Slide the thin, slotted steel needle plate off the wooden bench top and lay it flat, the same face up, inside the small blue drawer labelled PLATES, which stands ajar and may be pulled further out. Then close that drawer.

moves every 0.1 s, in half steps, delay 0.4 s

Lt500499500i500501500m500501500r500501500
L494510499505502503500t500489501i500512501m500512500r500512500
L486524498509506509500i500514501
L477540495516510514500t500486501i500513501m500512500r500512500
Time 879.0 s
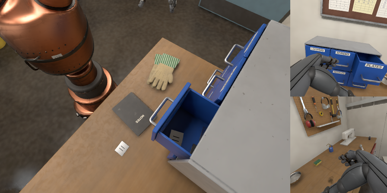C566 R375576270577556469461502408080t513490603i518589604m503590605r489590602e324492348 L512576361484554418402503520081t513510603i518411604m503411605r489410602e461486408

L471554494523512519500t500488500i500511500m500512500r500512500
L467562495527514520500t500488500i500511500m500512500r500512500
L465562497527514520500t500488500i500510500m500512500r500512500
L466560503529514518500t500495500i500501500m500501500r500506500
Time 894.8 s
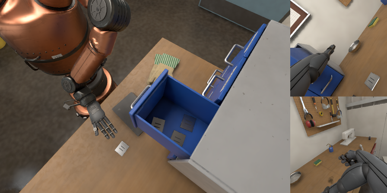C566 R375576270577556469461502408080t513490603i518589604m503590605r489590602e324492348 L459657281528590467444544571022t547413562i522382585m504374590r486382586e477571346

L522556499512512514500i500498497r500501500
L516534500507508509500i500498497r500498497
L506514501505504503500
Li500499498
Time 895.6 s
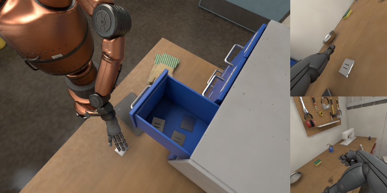C566 R375576270577556469461502408080t513490603i518589604m503590605r489590602e324492348 L466683277504598483453517586023t547413562i522380583m504374589r486381586e476581349

L495564497
L497564494500498500500
L497552496
L498538498
L500528500
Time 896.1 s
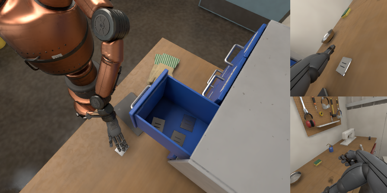C566 R375576270577556469461502408080t513490603i518589604m503590605r489590602e324492348 L466688276504598482452517586023t547413562i522381584m504374589r486381586e474585349

L500526500
L498520502500500502500m500502502r500498497
Lm500500499
Lm500503503r500499498
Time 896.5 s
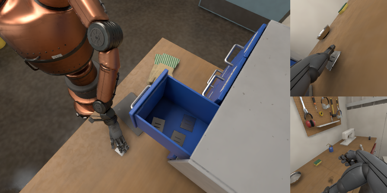C566 R375576270577556469461502408080t513490603i518589604m503590605r489590602e324492348 L466699276504598483452517586023t547413562i522381584m504374589r486381586e467596349

Lm499501500
Li501499498m499503502
L489508510i501499498m499501499r499500498
L480508517i501499497m500503502r499500498
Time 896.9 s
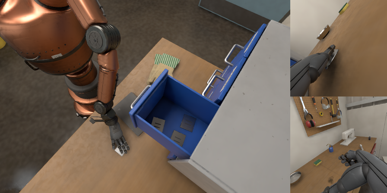C566 R375576270577556469461502408080t513490603i518589604m503590605r489590602e324492348 L466701275505598480452520585025t547413562i522380583m504370585r486379582e465599349

L469508527i501499497m500501499r499500497e507500507
L460508534m500504502e509502509
L449508542i500502500m500503501r500502499
L442504547i500501499m500502499r500502500
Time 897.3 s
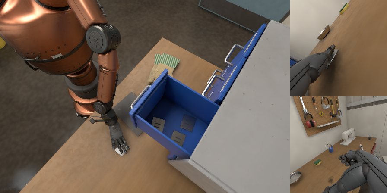C566 R375576270577556469461502408080t513490603i518589604m503590605r489590602e324492348 L466701276505598480452520585025t547413562i522380582m504370585r485378582e465599349

L437502551i500502501m500502501r500501500
L435502554m500502502
L433502554i500501502m500502503r501501501
L433502554i500501503r501501502e493516507
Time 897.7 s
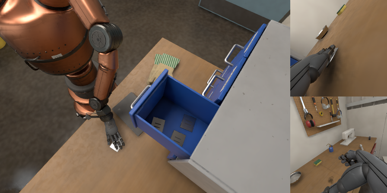C566 R375576270577556469461502408080t513490603i518589604m503590605r489590602e324492348 L458702282505598481451519585026t547413562i523378579m503370582r485378579e467599351

L433502554i500502503m501503504e491518507
L433502554i500503504m501503505r500501503e487520506
L433504554m501503505r500501503e482520505
L437504551e480522503
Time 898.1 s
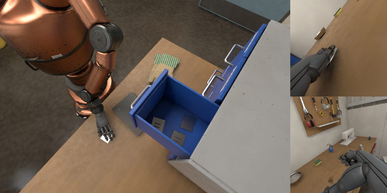C566 R375576270577556469461502408080t513490603i518589604m503590605r489590602e324492348 L444702292504598481451519585026t547413562i523379578m503370581r485378578e467600352

L444504546504500501500i500503504m501504505e480520503
L453502539e482516503
L464502529i500503505m501504506r500502503e486514504
L473504522m501505506r500502503
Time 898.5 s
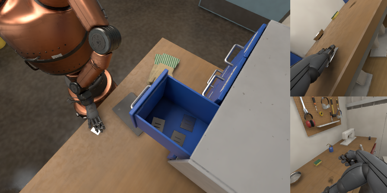C566 R375576270577556469461502408080t513490603i518589604m503590605r489590602e324491348 L431702302504598480451519585026t547413562i523378579m503369582r485377579e464604353

Lr500503504
L493504507i499505505m501506507
Lr501503504
Lr501503504
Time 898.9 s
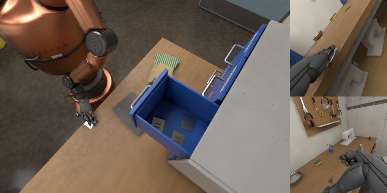C566 R375576270577556469461502408080t513490603i518589604m503590605r489590602e324491348 L421702310505598481451519585027t547413562i523378579m504369583r485377580e460608354

Lm501506508
L498500502m501507508
L503486493i499504505
L508470487505498503500i499504505m501506506r501503503
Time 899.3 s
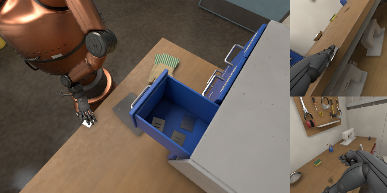C566 R375576270577556469461502408080t513490603i518589604m503590605r489590602e324492348 L419702311505598480451520585026t547413562i523379580m504370584r485378581e460609354

L508458485507492503500i500501502m501505505r500501500
L508456485508484503500i500498498m500498498r500498498
L510464482508474503500i500497496m499496495r499497497
L511476480509470505500m499495495
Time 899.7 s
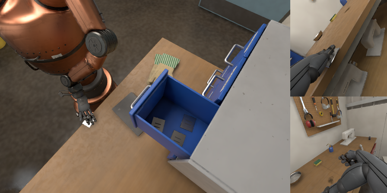C566 R375576270577556469461502408080t513490603i518589604m503590605r489590602e324492348 L419701310504598481451519585023t547413562i522381583m504372587r485380584e460608353

L511482478509468505500e498504500
L511482478509468505500e493502497
L511482478509468505500e488490484
L511482478509470505500e487482478
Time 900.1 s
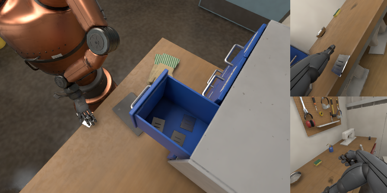C566 R375576270577556469461502408080t513490603i518589604m503590605r489590602e324492348 L422693307504599486441514579023t547413562i522381583m504374589r486379582e463603351

L511484478509470505500e487484480
L510486482507474503500e487484480
L506488487504480501500e489484481
L505492491504488501500e494488487
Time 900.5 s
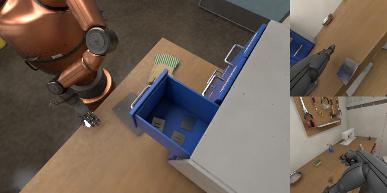C566 R375576270577556469461502408080t513490603i518589604m503590605r489590602e324491348 L424689303502600494423506563025t547413562i522380581m504371586r485378582e462602350

hold
L500498500
hold
hold
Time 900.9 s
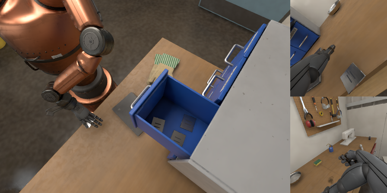C566 R375576270577556469461502408080t513490603i518589604m503590605r489590602e324492348 L426686299500600499412501547025t547413562i522380581m504371586r485378582e459599345

Lt501501501i500500501
Lt513512507i498506507m500513511r500504504
Lt519535522i494517515m499549520r501529517
Lt506560535i492527519m500582499r504570511
Lt473577537i493524516m502577470r506582477
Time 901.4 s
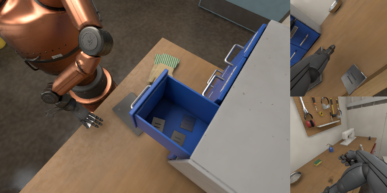C566 R375576270577556469461502408080t513490603i518589604m503590605r489590602e324492348 L426685298500600500411500546025t547413562i522380581m504371586r485378582e459598345

Lt454569523i496517509m503546457r506559460
Lt459545508
Lt477523498
Lt492510498r500501494
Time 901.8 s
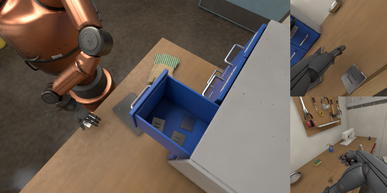C566 R375576270577556469461502408080t513490603i518589604m503590605r489590602e324492348 L426686298500600500411500546022t564440581i517394595m502418606r486408599e459598345

Lt493504498r500500496
Lt495502499
Lt496500500
Lr500500499
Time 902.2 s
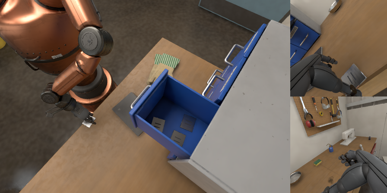C566 R375576270577556469461502408080t513490603i518589604m503590605r489590602e324492348 L426686298500600500411500546057t520507605i513411604m505463563r492466560e459598345

hold
hold
hold
L500502500t500496501i500509502
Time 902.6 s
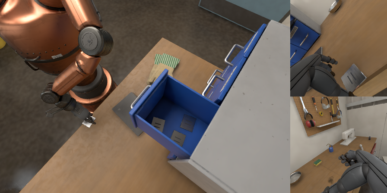C566 R375576270577556469461502408080t513490603i518589604m503590605r489590602e324492348 L426686298500600500411500546061t513511603i513411604m505464563r492466556e459598345

L500506498
L500508498
L498508498t500495501i500502500
L500508498498502500500t500492502i500506501m500500499r500500499
L500510498t500496500i500501500r500499500
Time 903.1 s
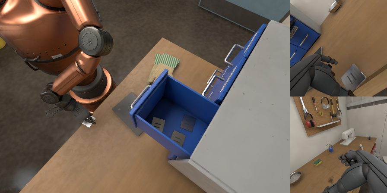C566 R375576270577556469461502408080t513490603i518589604m503590605r489590602e324492348 L426686298500600500411500546059t513510604i513413604m505464563r492466556e459598345

L500510498t500495501i500506501
L500510498t500488501i500512501m500500498r500500498
L500510498t500501500i499500500m500500501r500501500
L500510500t500494500i500505500m500500499r500500499
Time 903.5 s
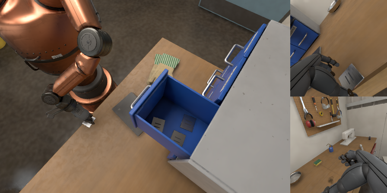C566 R375576270577556469461502408080t513490603i518589604m503590605r489590602e324492348 L426688298500600500411500546049t513504605i513421606m505464563r492466555e458599345

L498508502t500506499i500494499m500500501r500500501
L500508500t500495500i501505500m500500499r500500499
L500510500t499505499i500492499m500500501r500500501e491494491
L500510500e488490488
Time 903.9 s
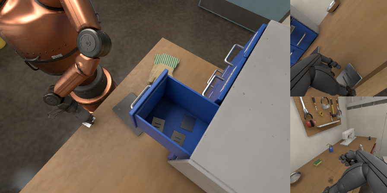C566 R375576270577556469461502408080t513490603i518589604m503590605r489590602e324492348 L426690297500600499412500547036t513495606i513430607m505463561r492466554e457600345

L500500500i500491499e503504504
Lt500503499i500492499
Li500498499
hold
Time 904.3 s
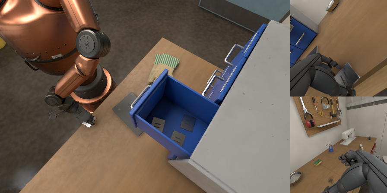C566 R375576270577556469461502408080t513490603i518589604m503590605r489590602e324492348 L426692297500600499412500547038t513496606i513428606m505464561r492466554e455600344

Li500501500
hold
hold
Li500501500
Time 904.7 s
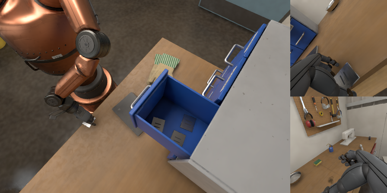C566 R375576270577556469461502408080t513490603i518589604m503590605r489590602e324492348 L426692297500600499412500547047t513501605i513419605m505464562r492466555e456601344

L500500502t500494500i500507500
Lt500488500i500513500
Lt500488500i500513500
Lt500489500i500512500
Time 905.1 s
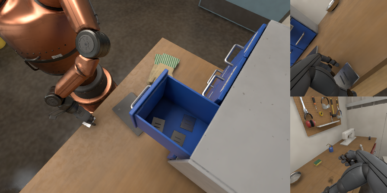C566 R375576270577556469461502408080t513490603i518589604m503590605r489590602e324492348 L426692297500600499412500547047t513501604i513420605m505464562r492466555e456601344

Lt500491500i500512500
Lt500502500i500504500
Lt500494499i501508499m500500499r500500499
Lt500492499i501509499m500500498r500500498
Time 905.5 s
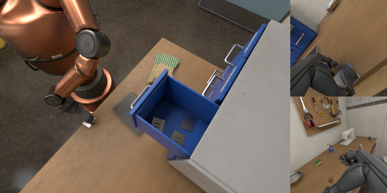C566 R375576270577556469461502408080t513490603i518589604m503590605r489590602e324492348 L426692298500600499412500547033t513492605i513430605m505464562r492466555e456601345

Lt500490499i501510499m500500497
L498502500t501490499i501510498r500500498
Lt501489498i501511497m500500497r500500498
Lt501488498i502512497r500500498
